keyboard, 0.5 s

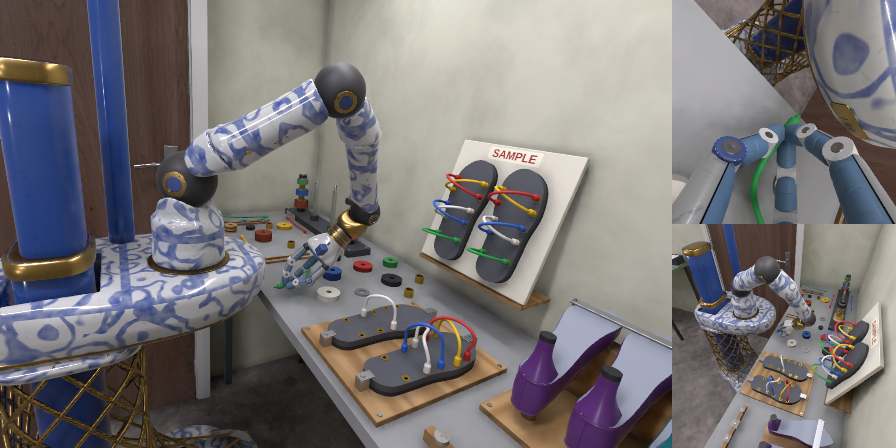R -75 411 827, -67 71 -21, -61 -36 71, 2, tips 0 -7 149, 6 5 148, -10 8 149. Base. Camera 451, 3 29 96, 100 -9 0

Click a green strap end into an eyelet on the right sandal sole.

> d41 r90 s16 i1 e17 l8 z56 thumb 0 34 -31 index -41 -25 -46 middle 43 -25 -48
